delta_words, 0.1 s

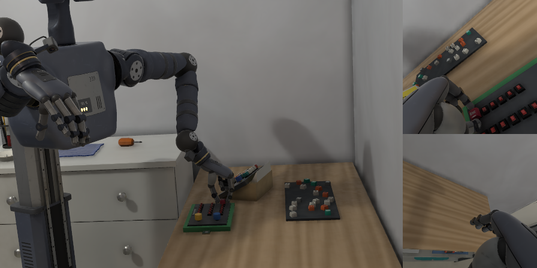R -286 234 1178, 0 100 0, 85 0 -52, 96, tips 15 -12 123, 21 106 124, 4 106 125, -13 107 122, -28 104 102. L 24 634 1960, 0 100 0, -99 0 11, 9, tips 15 -30 125, 15 -63 126, 7 -44 70, -10 -41 62, -21 -39 56. Base. Camera 675, -2 21 98, 100 7 0

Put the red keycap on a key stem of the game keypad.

R right 0 L right 2 up 8 open 12t500508500i499492500m500500502r500500502l500500501 B500500500
